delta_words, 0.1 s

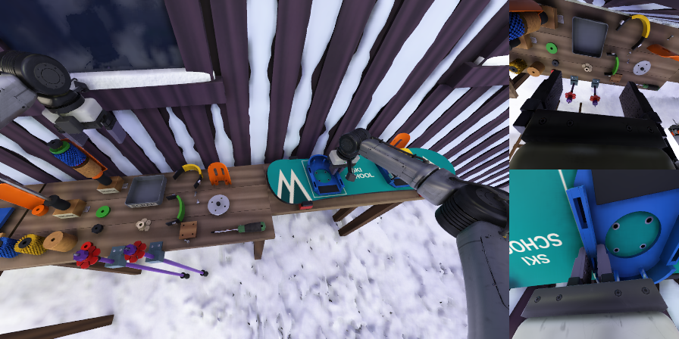R 345 601 421, 0 100 0, -99 0 -10, 13. L -431 341 350, 0 100 0, 99 0 11, 94. Base. Head -6 55. Camera 661, 0 82 57, 100 0 0

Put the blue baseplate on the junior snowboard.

R left 1 down 2 close 13 L right 0 B500500500
